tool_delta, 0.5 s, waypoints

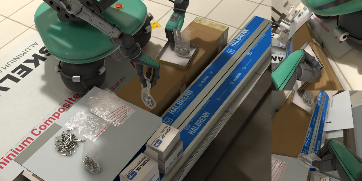R -19 1007 1098, -3 94 -34, 84 21 50, 0, tips 15 39 125, 22 52 126, 3 49 127, -13 47 122, -27 48 109. L 111 1134 1538, 10 100 0, 56 -6 83, 0, tips 16 -40 124, 21 -53 125, 4 -51 125, -13 -49 121, -28 -49 110. Camera 1255, -4 69 72, 100 6 0

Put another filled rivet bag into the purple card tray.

R558601457491496479500t502517494i498490496m501493496r500500500l500500500 L499500500500500499500t501487495i499508497m500504498r500501500l500499500
